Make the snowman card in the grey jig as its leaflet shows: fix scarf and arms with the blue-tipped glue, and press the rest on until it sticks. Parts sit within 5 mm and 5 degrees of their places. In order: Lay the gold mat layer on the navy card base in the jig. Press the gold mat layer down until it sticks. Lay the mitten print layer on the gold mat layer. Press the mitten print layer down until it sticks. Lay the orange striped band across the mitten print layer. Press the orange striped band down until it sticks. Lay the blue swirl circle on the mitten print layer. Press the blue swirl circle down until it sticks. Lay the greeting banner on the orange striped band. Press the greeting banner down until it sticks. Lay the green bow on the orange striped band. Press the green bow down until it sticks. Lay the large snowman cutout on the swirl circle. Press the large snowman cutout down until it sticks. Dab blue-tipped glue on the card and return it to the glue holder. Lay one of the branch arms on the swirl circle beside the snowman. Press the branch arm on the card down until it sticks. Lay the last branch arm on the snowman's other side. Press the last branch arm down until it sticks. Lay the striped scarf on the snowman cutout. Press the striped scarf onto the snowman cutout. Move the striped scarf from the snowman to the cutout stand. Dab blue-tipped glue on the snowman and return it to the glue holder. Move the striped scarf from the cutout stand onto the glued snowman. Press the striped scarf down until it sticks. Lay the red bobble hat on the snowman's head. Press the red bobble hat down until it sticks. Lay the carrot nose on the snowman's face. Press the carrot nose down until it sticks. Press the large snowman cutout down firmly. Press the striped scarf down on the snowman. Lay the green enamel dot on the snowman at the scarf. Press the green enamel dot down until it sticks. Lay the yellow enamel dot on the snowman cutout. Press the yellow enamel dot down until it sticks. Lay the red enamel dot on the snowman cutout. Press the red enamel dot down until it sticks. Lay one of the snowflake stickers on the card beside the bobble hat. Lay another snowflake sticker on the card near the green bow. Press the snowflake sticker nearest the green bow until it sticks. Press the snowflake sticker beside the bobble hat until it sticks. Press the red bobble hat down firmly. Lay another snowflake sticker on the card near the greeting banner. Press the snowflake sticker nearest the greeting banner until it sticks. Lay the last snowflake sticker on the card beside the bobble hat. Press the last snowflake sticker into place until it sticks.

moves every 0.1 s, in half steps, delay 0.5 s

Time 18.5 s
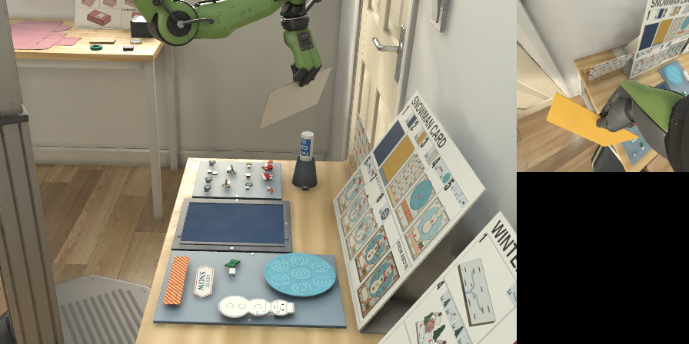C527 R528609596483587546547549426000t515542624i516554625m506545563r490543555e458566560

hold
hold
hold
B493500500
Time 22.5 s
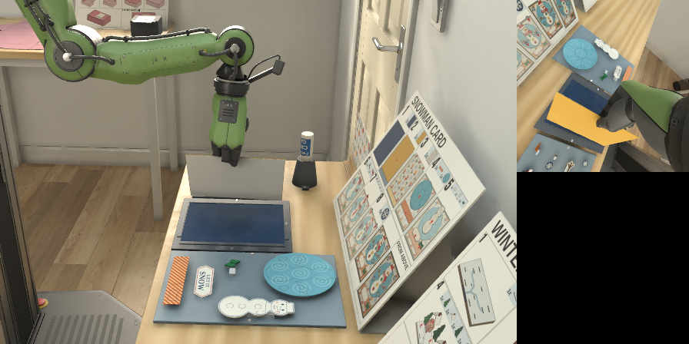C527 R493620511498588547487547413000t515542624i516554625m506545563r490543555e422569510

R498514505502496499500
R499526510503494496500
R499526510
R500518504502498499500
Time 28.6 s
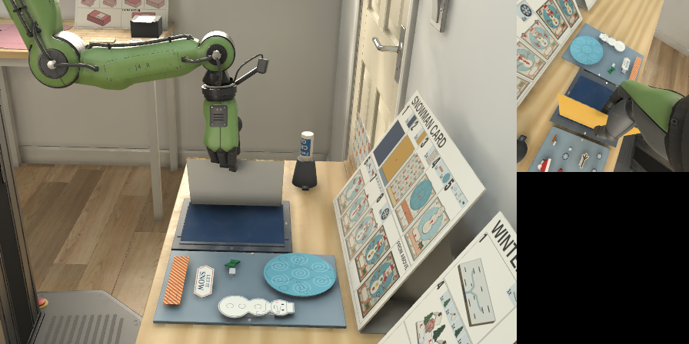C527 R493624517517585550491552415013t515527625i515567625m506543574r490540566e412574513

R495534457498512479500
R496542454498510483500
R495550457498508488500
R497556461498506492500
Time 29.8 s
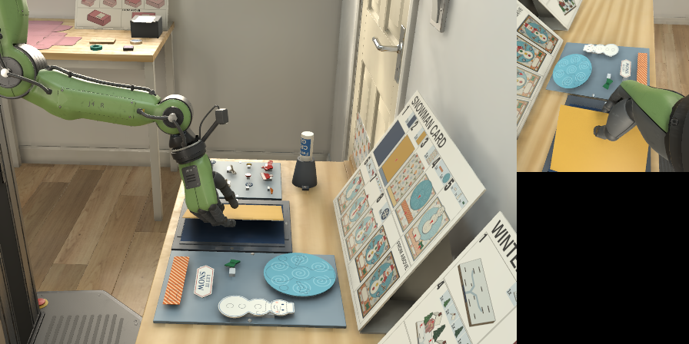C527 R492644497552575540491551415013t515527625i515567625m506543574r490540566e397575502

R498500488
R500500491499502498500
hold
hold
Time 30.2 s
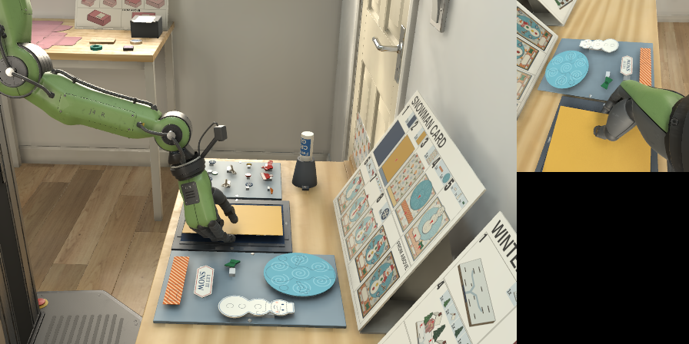C527 R492650494553575539491551415013t515527625i515567625m506543574r490540566e399575502

hold
hold
hold
hold
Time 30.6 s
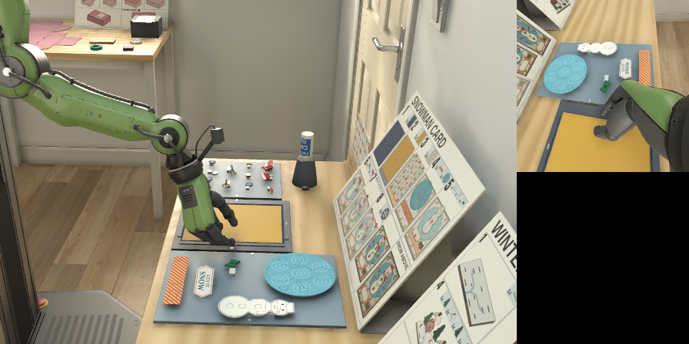C527 R492650492556574538490551415013t515527625i515567625m506543574r490540566e398575501

R500496516502498499500
R501494531504498498500
R500496541505496497500
R501496540505496497500
R500496541506498499500
R500498538506498499500
R500506525
R499516512502498499500
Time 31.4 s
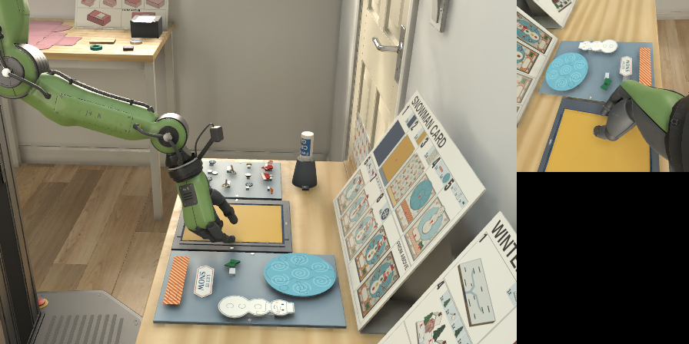C527 R492650495556573540491553416013t515527625i515567625m506543574r490540566e398575502

R500518504
R500516500
hold
Ri499505502
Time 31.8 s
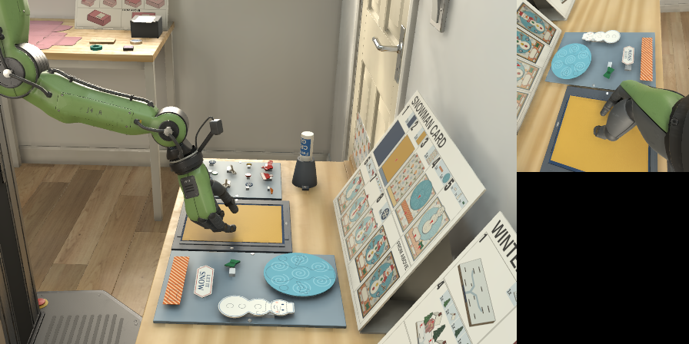C527 R492649503556570544494556418013t515527625i515567625m506543574r490540566e396576506

R499508503i498507502
Ri498509502
Ri498510502
Ri498512502
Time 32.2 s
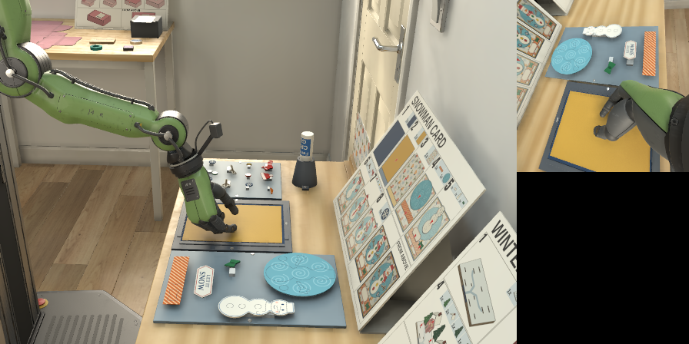C527 R492651504557569545495557418011t515527625i516562624m506543574r490540566e397576507

Ri498513502
Ri498514502
Ri498514502
Ri497515502
Ri497516503
Ri497517503
R499506498t500498500i497519502
R503492494496496502500i498520502
R510474485490490503500i498521502
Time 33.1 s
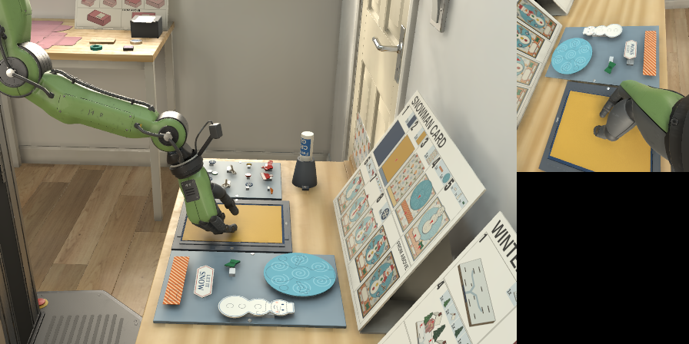C527 R492651504557569545495557418010t515527625i516562624m506543574r490540566e398576507

R522466470484482504500i498518501
R531464461478474505500i499508500
R535464456476470506500i501491499
R534466457476470506500i502486499
R534466457476470506500i501487499
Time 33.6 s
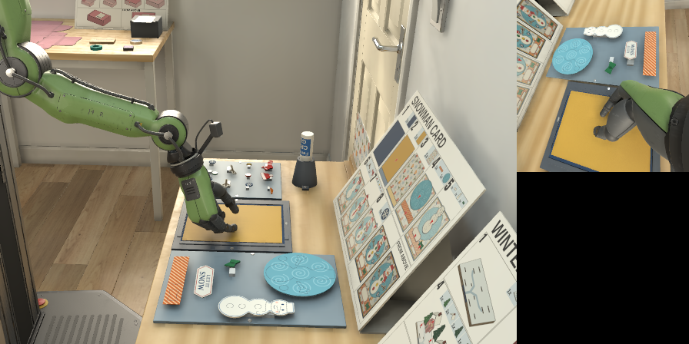C527 R492650504556570545496556417014t515526625i515567625m506543574r490540566e397576506

R532468458476468506500
R531468456474468507500i500497500
R531468456476470506500
R529466457476470506500
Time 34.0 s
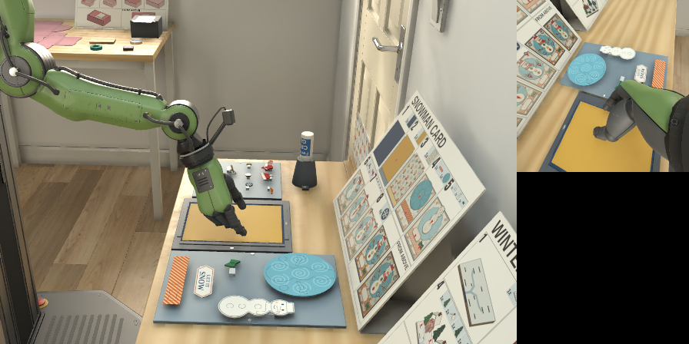C527 R497643497546578543508544411022t515525625i513581627m506543574r490540566e401575502

R529466457474470507500
R527466458475470509500
R527466458475470509500
R527464458476470506500
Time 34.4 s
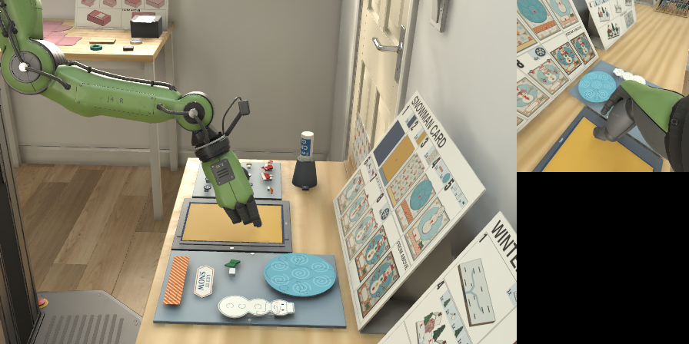C527 R504637488533587537527529408016t515525625i515569626m506543574r490540566e408572497

R527462458476470506500
R526464459475470509500
R526464459475470509500
R524462460475470509500
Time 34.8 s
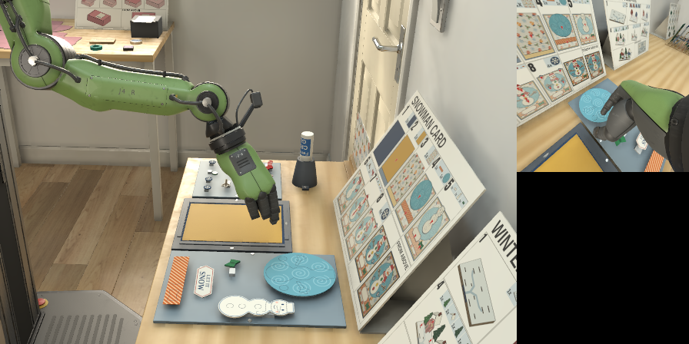C527 R509631479521594528545515412016t515525625i515569626m506543574r490540566e414569493

R525462462477472508500
R521468468479476507500
R515476474482480505500
R508486485490488503500
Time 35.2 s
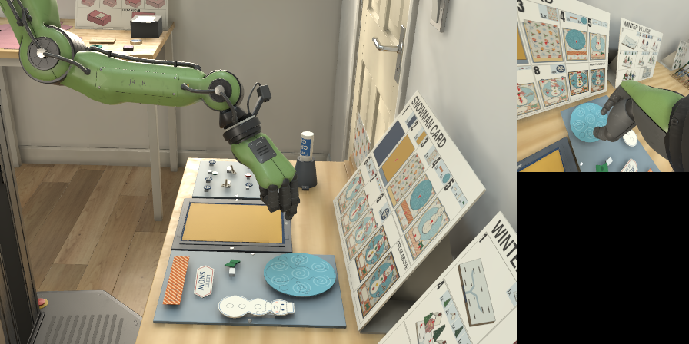C527 R514623470512598514563504422016t515525625i515569626m506543574r490540566e420565490

R503494494
R500498500
hold
B500500501
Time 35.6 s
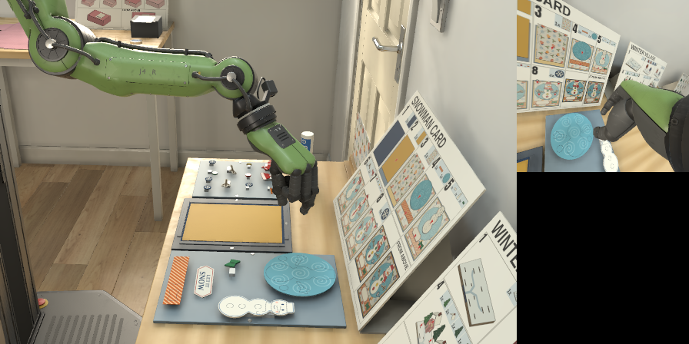C527 R519616461504600499577496436016t515525625i515569626m506543574r490540566e425561487

B496500509
B489500523
R499498503 B481499541
R497496504 B474499557
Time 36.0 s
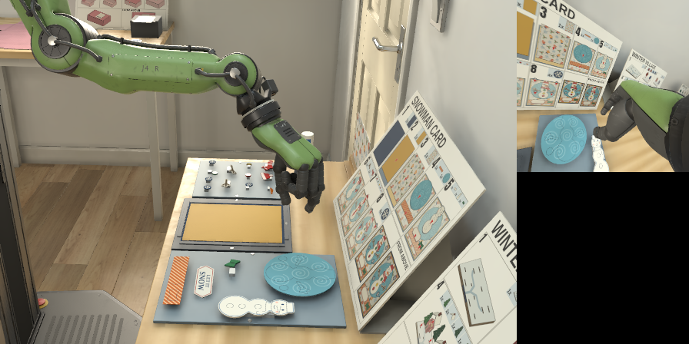C527 R520614459503600495580495441016t515525625i515569626m506543574r490540566e426560487

R498496505499498498500 B469498569
B465497576
R501500502 B464497579
B465497575
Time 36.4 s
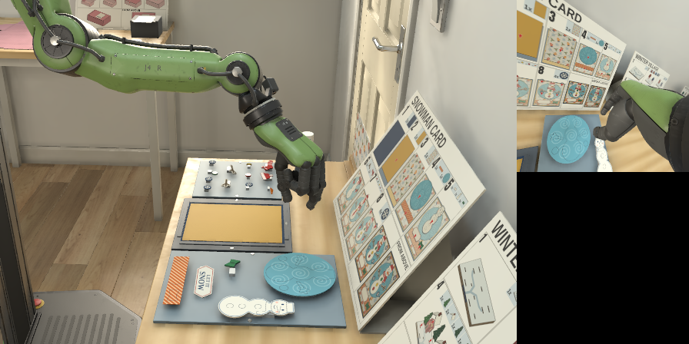C527 R521615464503600495582495443016t515525625i515569626m506543574r490540566e425560488

B468498568
R500500500 B473498558
B480499543
R502502500 B488499527
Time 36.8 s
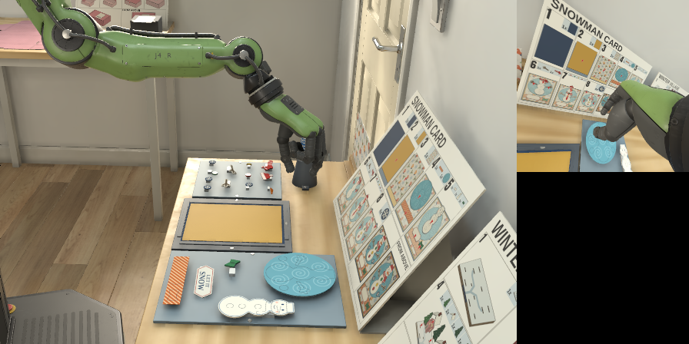C527 R524614495505600496592494461016t515525625i515569626m506543574r490540566e425560498

R502504498 B498499509
R502504496 B510499502
B525499501
B540499505
